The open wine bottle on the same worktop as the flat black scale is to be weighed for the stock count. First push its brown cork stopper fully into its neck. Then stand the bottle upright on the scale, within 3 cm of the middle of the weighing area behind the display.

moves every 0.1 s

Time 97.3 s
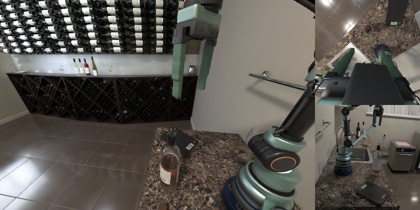C525 R517520310501600500581500558080

hold
R498506498500498500500
R495514494500495500500
R490527490500492500500
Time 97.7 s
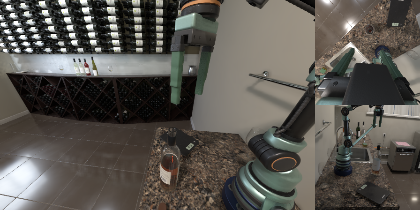C525 R516523309501600500579500561080

R485541486500489500472
R484551484500487500500
R484555484500488501500
R486556486500489501500
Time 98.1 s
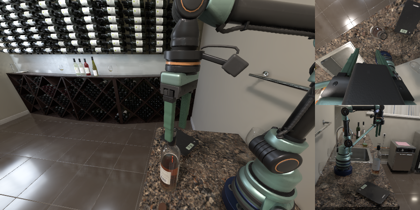C525 R509547302500600500566500575052

R487557487500490500500
R489557490500492500500
R490558492500494501500
R492558493500495501500
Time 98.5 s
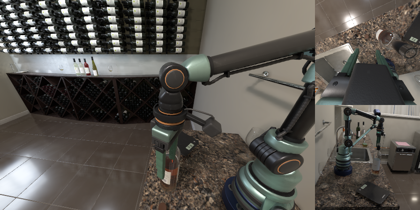C525 R504573298501600500556500583052

R493557495500496501500
R494558497500496501500
R496557499
R498557500500499500500
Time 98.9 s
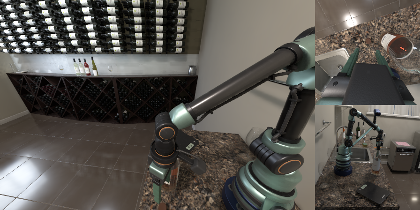C525 R502599297500600500553500585052

R498556501
R499548502
R500537502
R500523502
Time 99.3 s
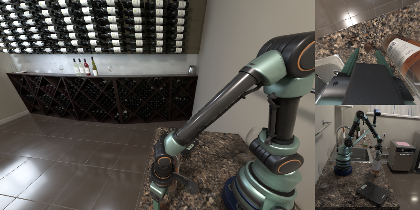C525 R502618297501600500552500585052

R500512501
R500505500
hold
R500500500
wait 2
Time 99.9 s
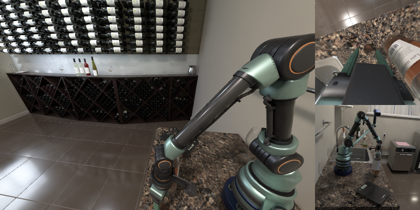C525 R502620297500600500552500585052

R501508500
R502516500
R502519500
R501517500
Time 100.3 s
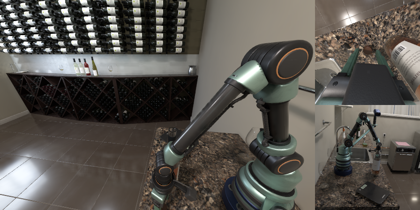C525 R503627297500600500552500585052

R501512501
R500505501500500500460
R500501500500500500460
R500500500500500500460
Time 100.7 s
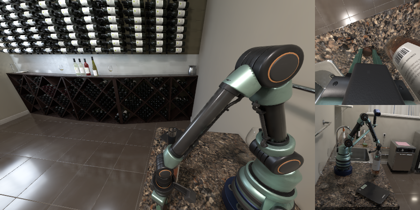C525 R503629298500600500552500585030

hold
R500499500
R500491499
R500480499
R500465499500500499500
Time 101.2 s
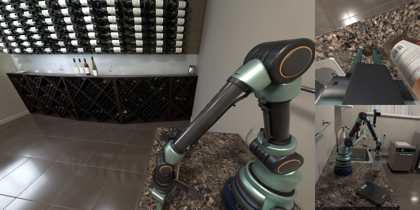C525 R503623297500600500552500585029

R500453498500499497500
R500446497500499496500
R501443497500499495500
R501441498500499495500
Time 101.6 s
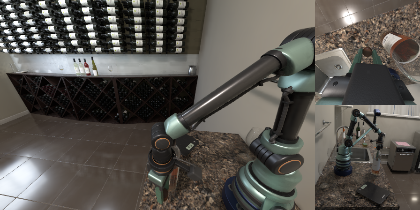C525 R503602296505600500551497586029

R501440498500499495500
R501441499500500495500
R501442502500501494500
R502443506500502494500
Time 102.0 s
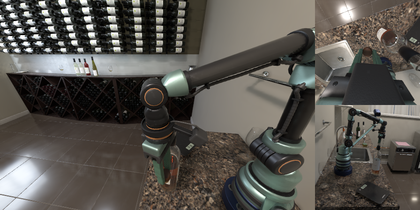C525 R503573297513599500551493586029

R502445510500503495500
R502449515500505495500
R502454522500508495500
R502464530500511496500
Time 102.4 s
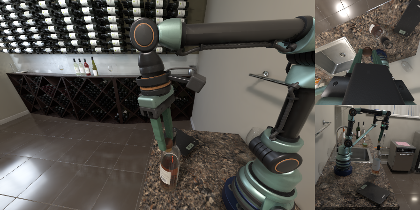C525 R505552305519598499558490581029

R502473536500513497500
R502485537500514498500
R502495534500513498500
R501500525500510499500
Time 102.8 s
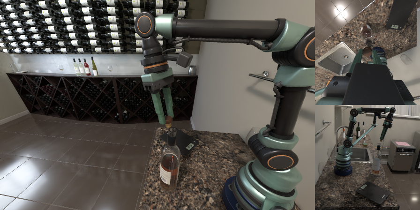C525 R506546321522597494572488568029

R500502515500506500500
R499502508500504500500
R500502505
R500501502500501500500
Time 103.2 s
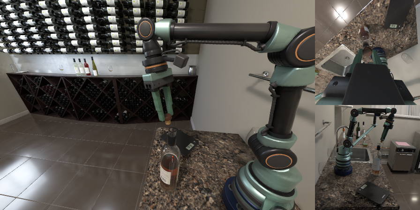C525 R506547325522597493576488564029

hold
hold
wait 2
R505502496500499500500
R509504491500498500500
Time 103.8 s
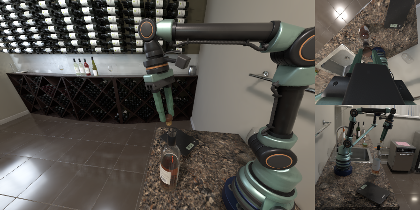C525 R508547323521597493575488565029

R509506491500497500500
R507507494
R504506497
R501504499
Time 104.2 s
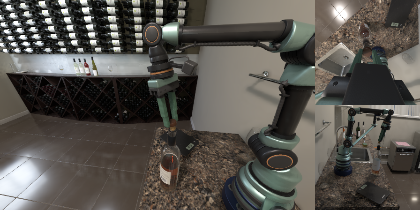C525 R510550321522597494574488566029

R499503500
R498502501
R498502501500500501500
R499502500501500503500
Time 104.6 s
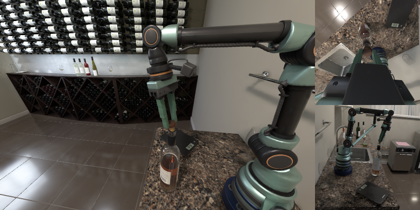C525 R509551321521598494574488566029

R500502500502500507500
R502502499503500511500
R503503499503500513500
R503504499503500513500
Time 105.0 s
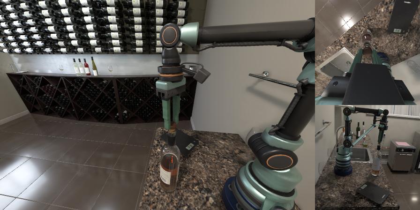C525 R510552321504600499575497566029

R502506500502500508500
R500507500
R500507500
R500507500
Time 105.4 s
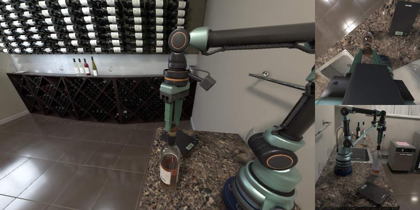C525 R511554321500600500575500566029

R500507500
R500508500
R500504500
R500500500
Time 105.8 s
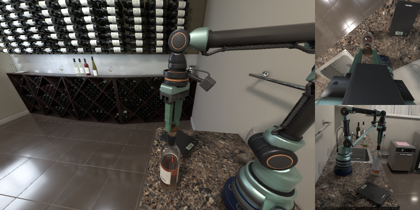C525 R511555321500600500575500566029

R500499500
hold
hold
R499499500500500500515
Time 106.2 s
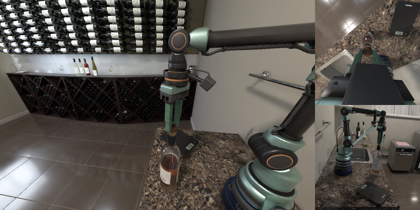C525 R511555321500600500575500566029

hold
R500499500
hold
hold
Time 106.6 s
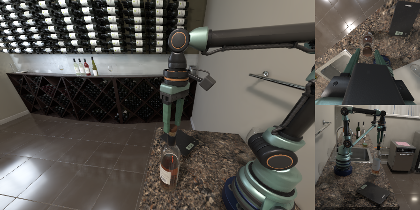C525 R511554321500600500575500566044

hold
R500504500
R500510500
R500519500
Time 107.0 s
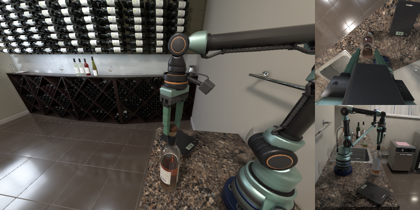C525 R511557321500600500575500566044

R501528500
R501529500
R500522500
R500514499
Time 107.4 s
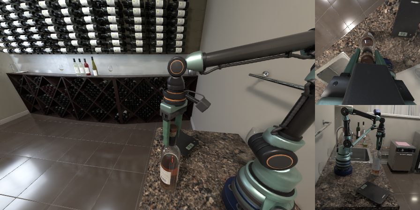C525 R511568320500600500575500566044

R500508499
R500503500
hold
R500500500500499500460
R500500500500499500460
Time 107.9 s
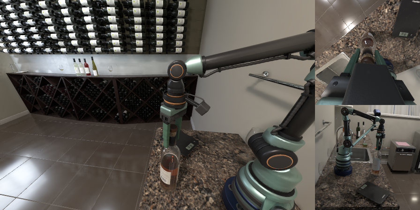C525 R511570320500600500575500566044

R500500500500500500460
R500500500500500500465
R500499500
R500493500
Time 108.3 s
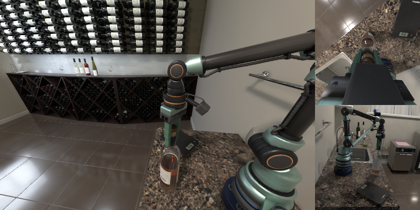C525 R511570320500600500575500566031

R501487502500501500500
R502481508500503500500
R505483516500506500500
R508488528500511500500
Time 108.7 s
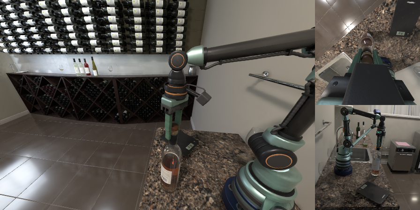C525 R512563324500600500578500563033

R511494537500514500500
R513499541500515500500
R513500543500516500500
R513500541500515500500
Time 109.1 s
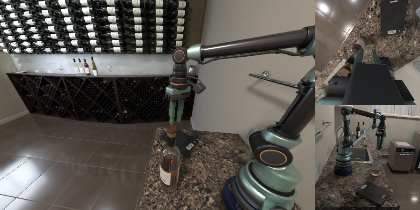C525 R517562339500600500588500547024

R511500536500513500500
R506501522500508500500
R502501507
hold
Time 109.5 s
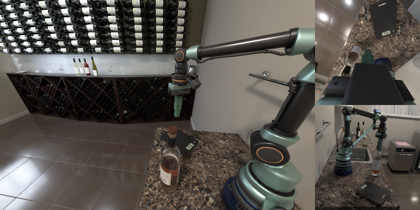C525 R521562351500600500595500532000

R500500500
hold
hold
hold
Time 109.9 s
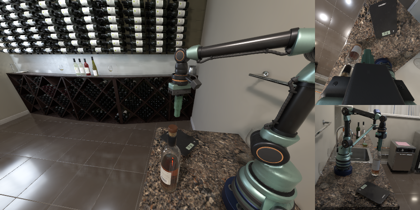C525 R521562351500600500595500532000

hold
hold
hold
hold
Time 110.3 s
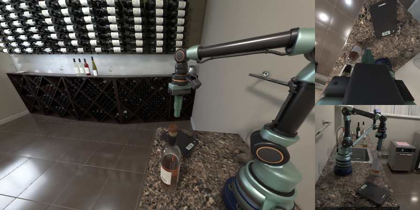C525 R521562351500600500595500532000

R496502493500497500540
R490505484500494500540
R484508475500490500540
R481511468500487500523
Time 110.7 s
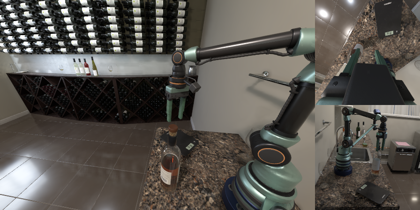C525 R517564345500600500591500541047

R479512465500486500500
R479512465500486500500
R483510471500489500500
R487507479500492500500
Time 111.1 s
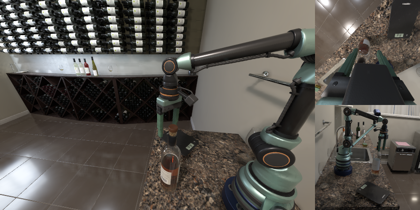C525 R509568332500600500583500556060

R492504488500495500500
R496502494500497501500
R498501497
R499500499500500500500
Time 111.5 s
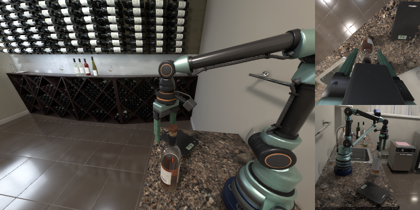C525 R506570327500600500579500562060

hold
hold
R506500494500498500500
R511500488500497500500
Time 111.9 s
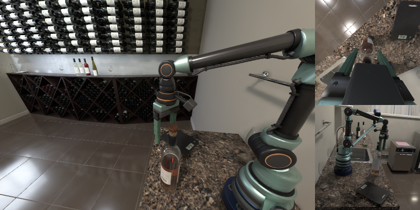C525 R506570326500600500578500563060

R512500486500497500500
R512500487500497500500
R508500491500497500500
R504500495
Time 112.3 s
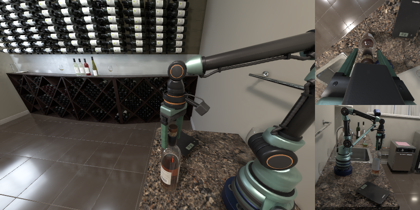C525 R511570321499600500575500566060

hold
hold
R500500500500500499460
R500500500500500499460
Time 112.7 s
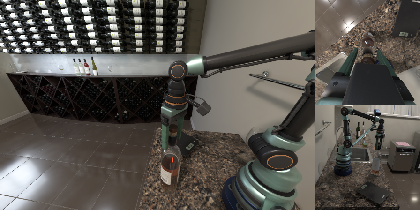C525 R511570320500600500575500566060

R500500500500500500460
R500500500500500500460
R500500500500500500490
R500500500500500500490
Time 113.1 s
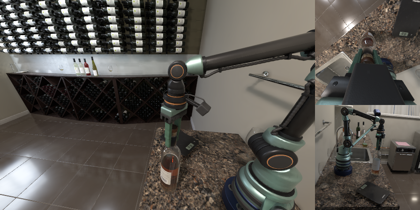C525 R511570320500600500575500566031

R500499500500500500490
R500496500
R500491500
R499484500
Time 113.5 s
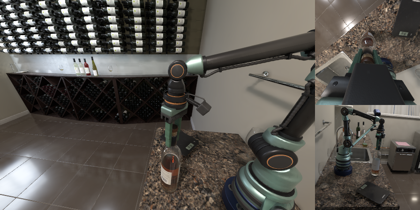C525 R512569320501600500575500566031

R499481500
R499480500
R500483500
R500490500
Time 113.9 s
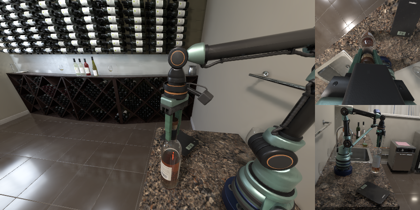C525 R511562320501600500575500566031

hold
hold
R502497507500503500500
R505497516500506500500
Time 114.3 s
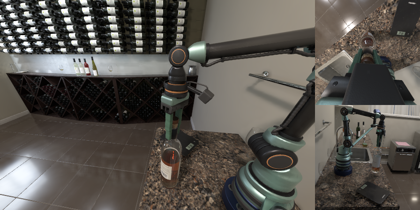C525 R511562320500600500575500566031

R508497528500510501500
R511497537500514501500
R513497544500517500500
R514497547500518500500
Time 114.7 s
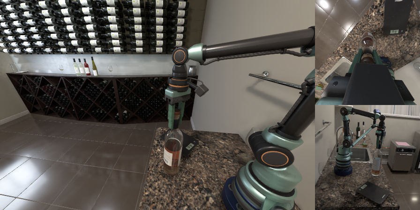C525 R517562336500600500587500549031

R515497550500518500500
R515497551500518501500
R516497551501517501500
R515497551501516501500
